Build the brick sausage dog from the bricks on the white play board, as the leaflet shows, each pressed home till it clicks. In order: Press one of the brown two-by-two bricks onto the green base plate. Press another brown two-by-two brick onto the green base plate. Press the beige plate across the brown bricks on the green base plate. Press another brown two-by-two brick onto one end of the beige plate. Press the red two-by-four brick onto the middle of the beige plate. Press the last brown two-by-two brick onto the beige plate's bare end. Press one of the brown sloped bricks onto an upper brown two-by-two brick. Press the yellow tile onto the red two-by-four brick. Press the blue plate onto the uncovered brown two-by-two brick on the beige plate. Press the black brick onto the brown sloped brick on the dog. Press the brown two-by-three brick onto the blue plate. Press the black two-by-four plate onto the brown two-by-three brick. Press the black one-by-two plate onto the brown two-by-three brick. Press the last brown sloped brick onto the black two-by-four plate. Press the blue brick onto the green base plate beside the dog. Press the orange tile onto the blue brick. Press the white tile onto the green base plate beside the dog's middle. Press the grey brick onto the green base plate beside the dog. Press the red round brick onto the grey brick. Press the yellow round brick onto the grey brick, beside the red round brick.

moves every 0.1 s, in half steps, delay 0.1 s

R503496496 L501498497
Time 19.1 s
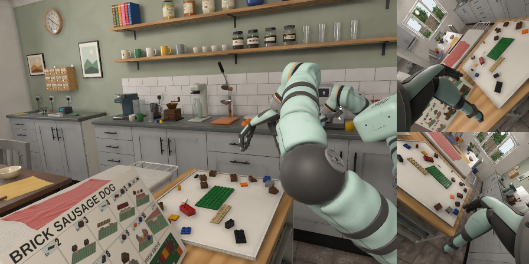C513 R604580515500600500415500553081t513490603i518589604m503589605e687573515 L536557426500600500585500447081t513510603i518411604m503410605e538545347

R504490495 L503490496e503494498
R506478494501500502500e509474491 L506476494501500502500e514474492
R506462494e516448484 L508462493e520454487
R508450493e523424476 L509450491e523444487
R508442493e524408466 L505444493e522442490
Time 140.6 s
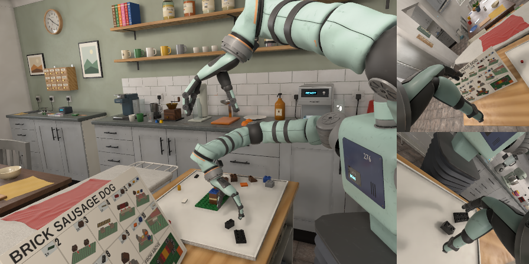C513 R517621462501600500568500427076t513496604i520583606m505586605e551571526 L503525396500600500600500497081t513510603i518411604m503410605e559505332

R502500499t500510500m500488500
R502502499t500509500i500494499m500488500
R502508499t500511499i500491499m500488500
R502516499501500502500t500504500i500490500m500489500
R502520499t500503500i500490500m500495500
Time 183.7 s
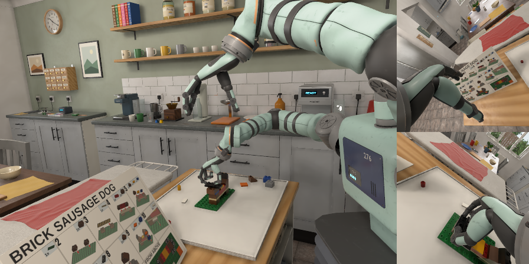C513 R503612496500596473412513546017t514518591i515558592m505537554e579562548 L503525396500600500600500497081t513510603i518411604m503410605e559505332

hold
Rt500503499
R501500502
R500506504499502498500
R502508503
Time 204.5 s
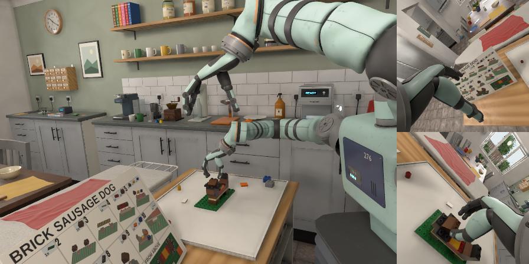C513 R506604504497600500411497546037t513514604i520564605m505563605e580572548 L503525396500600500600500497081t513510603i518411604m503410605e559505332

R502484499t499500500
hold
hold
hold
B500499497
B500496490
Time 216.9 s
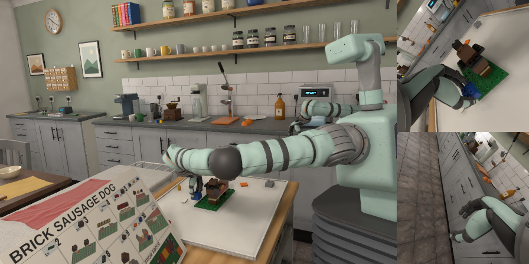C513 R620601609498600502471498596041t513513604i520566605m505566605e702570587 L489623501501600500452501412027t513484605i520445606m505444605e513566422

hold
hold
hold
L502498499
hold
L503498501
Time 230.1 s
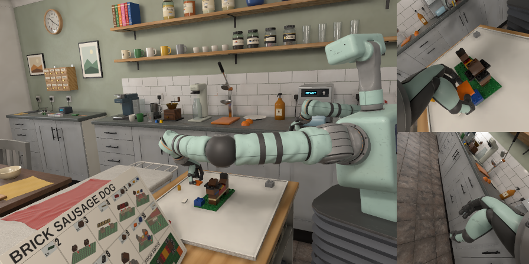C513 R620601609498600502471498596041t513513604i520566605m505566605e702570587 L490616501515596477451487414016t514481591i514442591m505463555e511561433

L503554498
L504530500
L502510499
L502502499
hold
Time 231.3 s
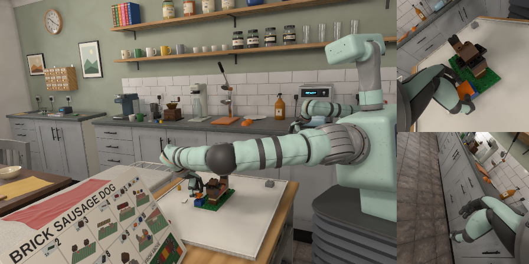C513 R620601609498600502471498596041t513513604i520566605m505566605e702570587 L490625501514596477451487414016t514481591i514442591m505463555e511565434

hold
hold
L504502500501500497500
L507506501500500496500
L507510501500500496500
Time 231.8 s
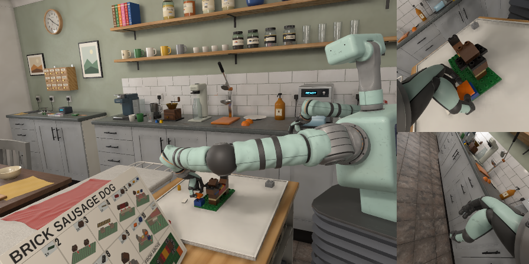C513 R620601609498600502471498596041t513513604i520566605m505566605e702570587 L491626501516596477451487414016t514481591i514442591m505463555e511566434

L507512501
L504508500
L504504500
hold
L504500500
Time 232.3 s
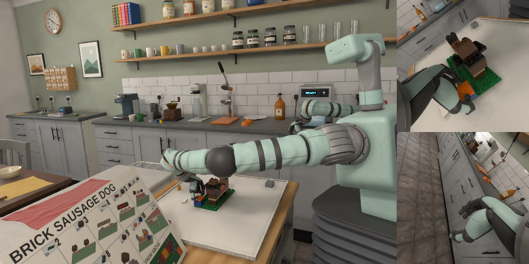C513 R620601609498600502471498596041t513513604i520566605m505566605e702570587 L492628502517596477451488414016t514481591i514442591m505463555e511568435

L503500501
L500500500
L499500498
L498498497
L502498495t498498499i501505499m500499499
hold
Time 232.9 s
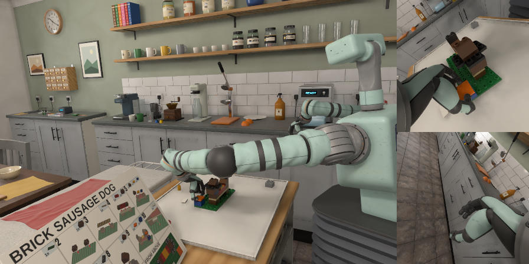C513 R620601609498600502471498596041t513513604i520566605m505566605e702570587 L491628502517596477451488414017t514481591i514442591m505463555e511568435

L503500498
hold
L502502499
L502504499
L502504499
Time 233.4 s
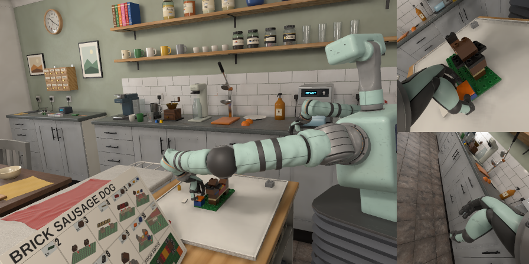C513 R620601609497600502471498596041t513513604i520566605m505566605e702570587 L492629502517596477451488414017t514481591i514442592m505462554e511568435

hold
hold
L502498499t499499499i500502499
L503496498t499500500i500501500
Lt500501500i500499500
L501494497t500502500i500498500
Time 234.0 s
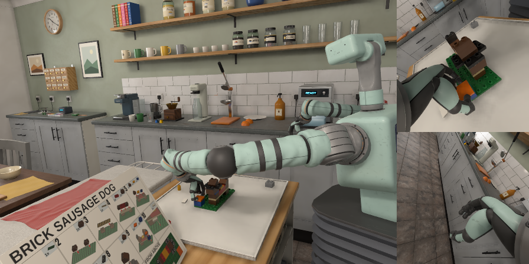C513 R620601609498600502471498596041t513513604i520566605m505566605e702570587 L492629502517596477451488414017t513482591i514442591m505462554e511568435

Lt500503500i500497500
L502492499i500497500
L502486499t500501500i500497500m500500501
L502484499501500502500t501496499i500503500m500501508
L501486497504500503500t501494499i500505500
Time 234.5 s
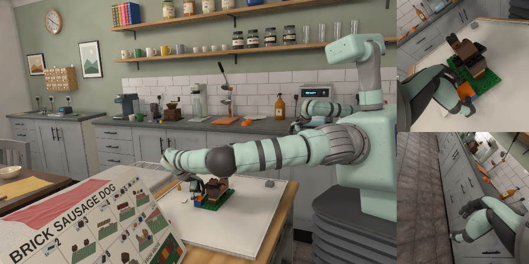C513 R620601609498600502471498596041t513513604i520566605m505566605e702570587 L492627502517596477451488414022t513485591i514438591m505462555e511567434

L501490497506500503500t501495500
L502496499511502508500t500496500i500505500
L501498497515502510500t500498500i500504500m500500501
L500496496518502513500t500498500i500505500
L500498496522502515500t501498500i501505500
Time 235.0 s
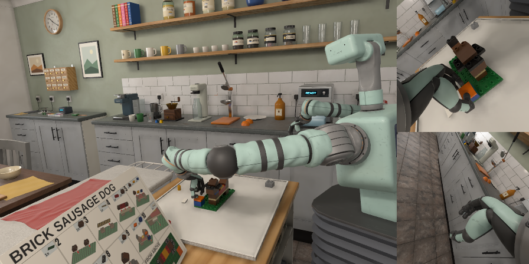C513 R620601609498600502471498596041t513513604i520566605m505566605e702570587 L491626502510599486451493413011t514478590i515446591m505463562e512566428

L501498497522500515500t501497500i501505500
L501498497516500512500t500496500i500505500e503496477
L502502499508500507500t500496500i500505500
L500506500i500505500
L502508499t500497500i501505500
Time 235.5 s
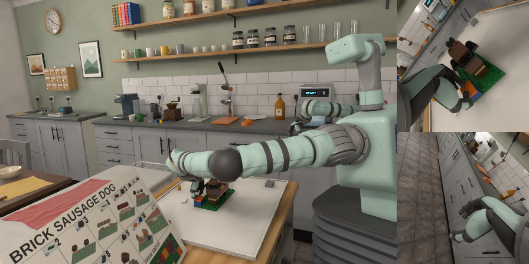C513 R620601609498600502471498596041t513513604i520566605m505566605e702570587 L491627502499600500451500413003t515473591i515453592m505463562e513566422

L502508499t500497500i501504500
L501510497t500496500
L503514496t500496500
L501516497t500496501
L501516497t500496501
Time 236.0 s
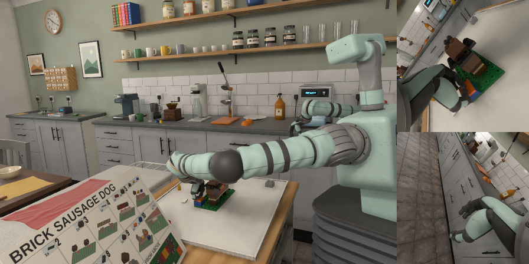C513 R620601609497600502471497596041t513513604i520566605m505566605e702570587 L491629502499600501451500413000t514469590i517458590m505463562e513567422

L501516497
Lt500497501
hold
Lt500497501
L501514497
L501506497500500500500
L502496499t501503501i499493502
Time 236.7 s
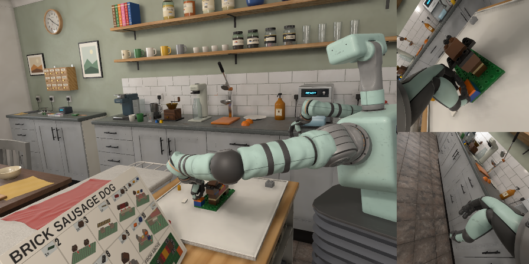C513 R620601609497600502471498596041t513513604i520566605m505566605e702570587 L491628502499600501451500413000t514466590i517458591m505463562e513567422

L502484499t501507500i499490501
L497472502500498500500t501503500i499494501
L479468516493490495500t500506500i499494500
L457472531485480490500t499509501i498491500
L444488540484474488500t498514500i498487499
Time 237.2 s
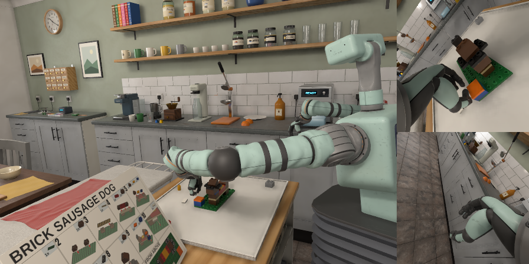C513 R620601609498600502471497596041t513513604i520566605m505566605e702570587 L485623505504600495458497409006t515474591i515447592m505463562e512566428

L445504542484474488500t498512501i498489500
L461512529489482492500t499509501i499493500
L480512513494488497500t500504500
L493506504
Lt500500499
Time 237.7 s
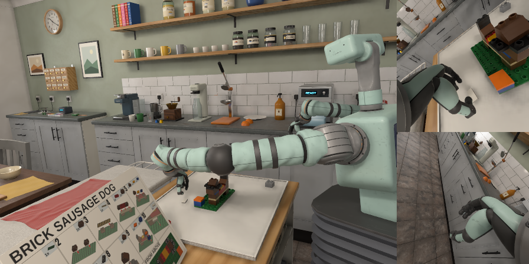C513 R620601609498600502471498596041t513513604i520566605m505566605e702570587 L476626512513598488471492405024t513486591i513435592m505463562e511569444

hold
hold
hold
hold
L503508498499500498500
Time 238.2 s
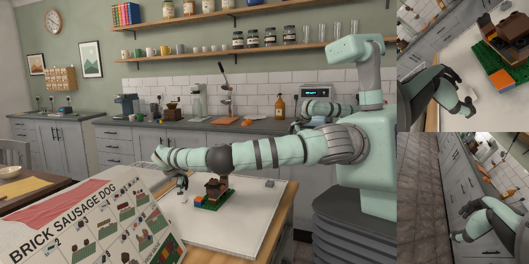C513 R620601609498600502471498596041t513513604i520566605m505566605e702570587 L476626512512599488471492405024t513486591i513435592m505463562e511569444

L503520496
L503528496
L503530498
L502526499
L502522499t500498500i500503500
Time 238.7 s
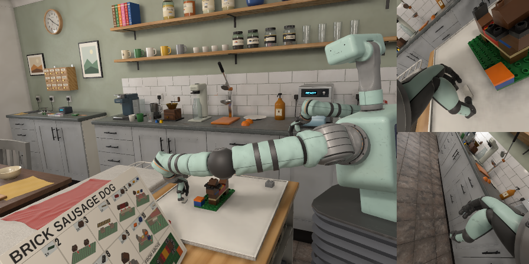C513 R620601609498600502471498596041t513513604i520566605m505566605e702570587 L476634512513598487471492405024t513486591i513435592m505463562e512573446

L503514498t501495500i501505500
L503508498i501505500
Li501505500
L501500497498500501500i500505500
L501500497t500503500i500501500
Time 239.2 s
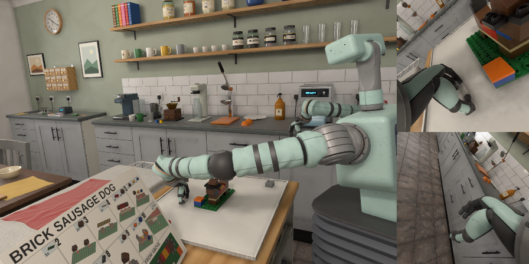C513 R620601609497600502471498596041t513513604i520566605m505566605e702570587 L477636512513598488471492405017t514482591i514441591m505463562e513575446

Lt499500499i500502499m500500499
Lt499498499m500500497
Lt500496499i501503499
Lt500496499i500503500m500500497
Li500504500m500500497
hold
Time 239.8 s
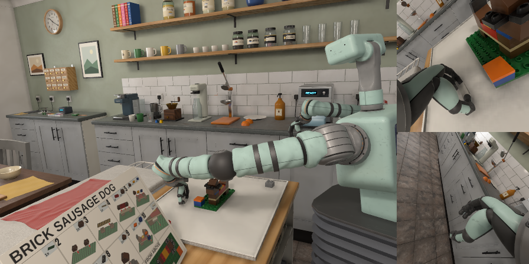C513 R620601609498600502471498596041t513513604i520566605m505566605e702570587 L476636512513598487471491405017t514482590i514441591m505463559e513575447

Lm500500497
hold
hold
L503488498m500499498
L506476499
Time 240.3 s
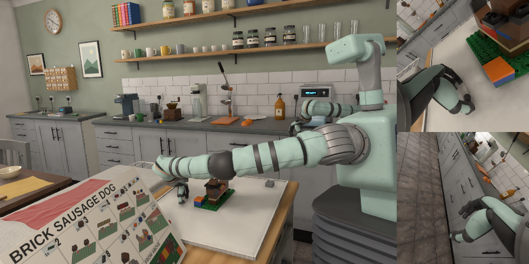C513 R620601609498600502471498596041t513513604i520566605m505566605e702570587 L477635512513598487471491405017t514481591i514441592m505463555e513574446

L524466505499506498500
L544462514496512497500t500499499
L565468521495516496500m500501501
L576480526494520494500
L574492525494520494500t500498499e500492521
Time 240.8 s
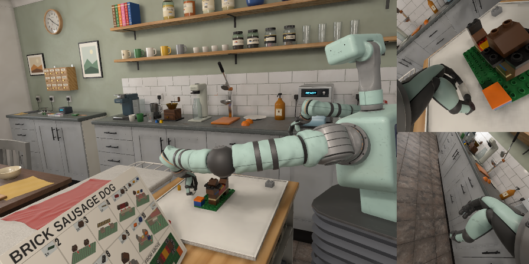C513 R620601609498600502471498596041t513513604i520566605m505566605e702570587 L489628516513597482460489409017t514481591i514442592m505463555e512570444

L563502522494516494500i501504498
L544508512495510496500m500500499
L526508506498506497500t500499499i501503499
L512504500499504498500i500503499m500500501
hold
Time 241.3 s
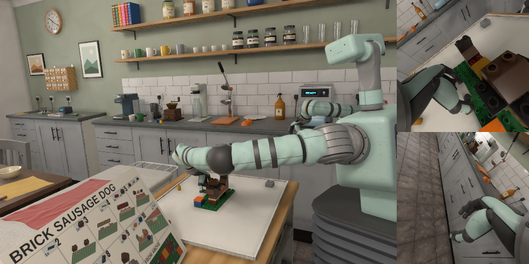C513 R620601609498600502471498596041t513513604i520566605m505566605e702570587 L499630520514596477451487414017t514481591i514442591m505463555e512570447

Lm500500502
hold
hold
L502502499503498501500
L503506501
L502508499
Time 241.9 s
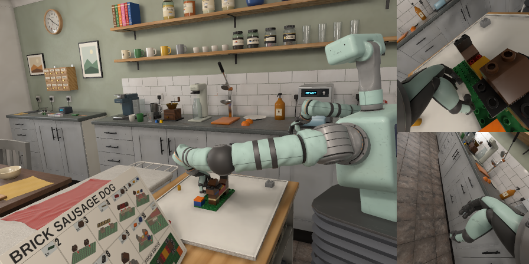C513 R620601609498600502471498596041t513513604i520566605m505566605e702570587 L500631520514597478452488413017t514482591i514442591m505463556e512571447

L501510497
L503508496
L503506498
L503502501
L503500501
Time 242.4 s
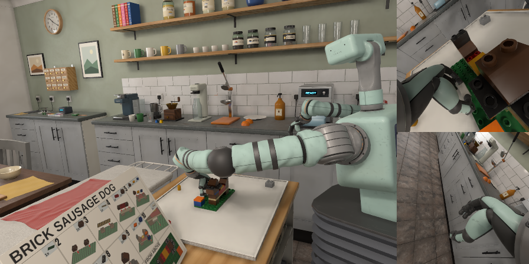C513 R620601609497600502471497596041t513513604i520566605m505566605e702570587 L500633520514597478452488413017t514482591i514442591m505463556e512572447

L500500500
L497500499
L498500497t499498499
L501500493
L503500494t499497499i501504500m500500499
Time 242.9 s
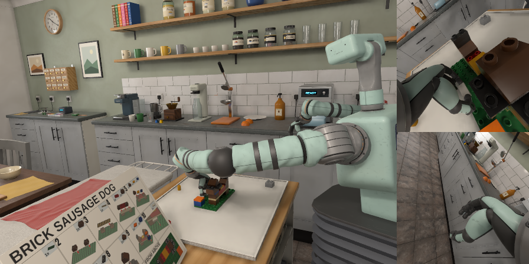C513 R620601609497600502471498596041t513513604i520566605m505566605e702570587 L500633520514597479452488413017t514482591i514442591m505463556e512573447

L504500495500500500500m500500498
L503500498
L502502499i500504499
hold
L501506497
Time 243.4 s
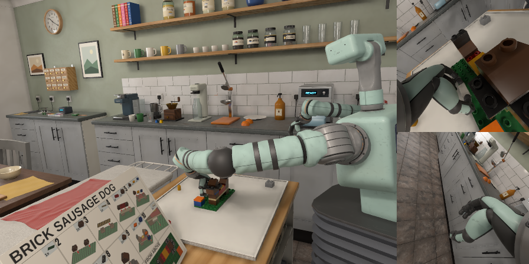C513 R620601609497600502471497596041t513513604i520566605m505566605e702570587 L500633520514597479452488413017t514482591i514442591m505463555e512573447

hold
hold
L502500499500500500500t500498499i500502500
L502496499t500499499i500501500
Lt500501500i500499500
L503496498t500502500
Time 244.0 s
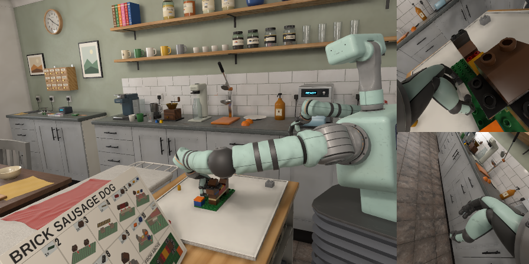C513 R620601609498600502471498596041t513513604i520566605m505566605e702570587 L500633520515597479452489413017t514482591i514442591m505463555e512573447

L503492498t500503500i500497500
L502490499
L502488499i500497500m500500503
L501486497t500496499i500502501m500500508
L501488497504500503500t500494499i500504501
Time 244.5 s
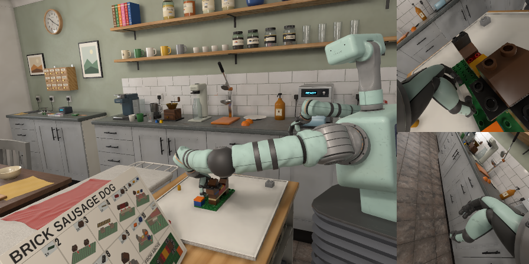C513 R620601609498600502471498596041t513513604i520566605m505566605e702570587 L500632520514597479452488413021t514485591i514439591m505463555e512572447

L501492497506500503500
L501494497510500506500t500496500i500505500
L498496497514502508500i500505500
L500498496517502511500t501498500i501505500
L498498497519500514500t501498500i501505500
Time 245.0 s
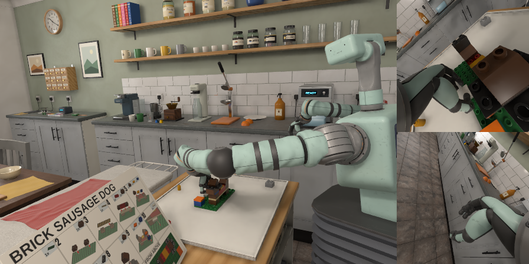C513 R620601609498600502471498596041t513513604i520566605m505566605e702570587 L499631520509599488452493413011t514478591i515446592m505463562e512572440

L498500497518500513500t501497500i501505500
L500500496515500510500t500496500i500505500
L501502497t500496500i500505500
L501506497503500501500t500496500i500505500
L502508499t500497500i501505500
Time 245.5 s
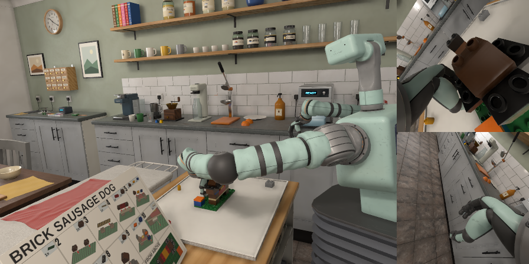C513 R620601609498600502471498596041t513513604i520566605m505566605e702570587 L499632520500600500452500412003t515474591i515453592m505463562e512573435

L502508499t500497500
L501510497t500496500i500503500
L501512497t500496500
L501510497t500496500
Lt500496500
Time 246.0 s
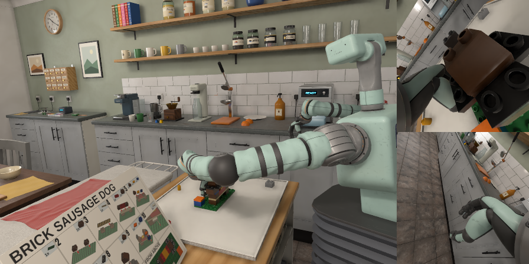C513 R620601609497600502471498596041t513513604i520566605m505566605e702570587 L499633521500600501452501412000t515469590i516458591m505463562e512574435

hold
Lt500496501
L501508497t500496500
L502502499500500500500t500500499i500501500
L502494499t501498499i501503499
L502484499t501500499i500500499
L503470498t500502500i499495500e497480499
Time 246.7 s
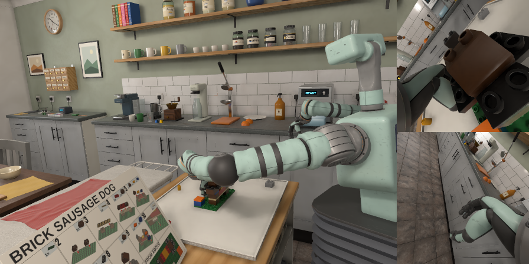C513 R620601609498600502471498596041t513513604i520566605m505566605e702570587 L499632521500600501452501412000t515467590i517458591m505463562e512574435

L505444497t500504500i499492500e497470495
L509422500500496500500i499493501e496460493
L525416504500486500500e497452486
L544422510500474500500e498450480
L561434514500464500500e500452484
